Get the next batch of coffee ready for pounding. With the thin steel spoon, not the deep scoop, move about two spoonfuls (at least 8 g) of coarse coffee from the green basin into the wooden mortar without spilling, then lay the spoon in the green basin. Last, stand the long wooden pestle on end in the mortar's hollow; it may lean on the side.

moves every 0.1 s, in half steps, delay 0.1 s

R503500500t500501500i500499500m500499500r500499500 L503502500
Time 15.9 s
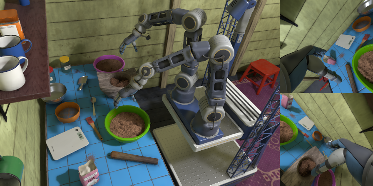C543 R493697558500600500406500466081t513490603i518589604m503590605r489590602e578624522 L492705451500600500594500534080t513510603i518411604m503411605r489410602e593624454

R494506497501500499500t500512501i500488501m500488500r500488500 L504504496500504500500
R483512494503502497500t500511501i500486501 L508510488500508500500
R464524484505504493500t500514501i500487501m500488500r500489500 L514518474500514500500
R447538475506504489500t500512500i500489500m500488500r500489500 L522526458500524500500
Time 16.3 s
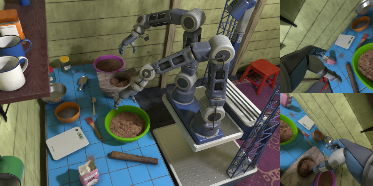C543 R490699557502600501406502467066t513500604i518577605m503579605r489579602e577624523 L492706449500600500595500530080t513510603i518411604m503411605r489410602e593624454

R438544471508504488500t500512500i500489500m500488500r500488500 L525530453500528500500
R440540473508504488500t500511500i500490500m500488500r500488500 L523528454500526500500
R444538475508504488500t500503500i500497500m500495500r500493500 L523526457500526500500
R443540474509506489500t501513498i500493499m500496499r500494500 L523528457500526500500
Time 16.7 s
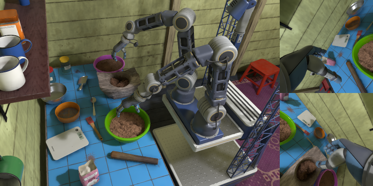C543 R478707551512599506405513470039t513513605i518564606m503565605r490566602e567625526 L497712440501600500599499512080t513510603i518411604m503411605r489410602e594624452

R440542473509506489500t500503500i500496500m500495500r500495500 L524530456500528500500e478506458
R437542473508504488500t500503500i500496500 L525530453500528500500e477508448
R430546472509506486500t500508499i500494499m500497500 L528534442500532500500
R421554464512506484500t499500500i500499500 L532538435500536503500
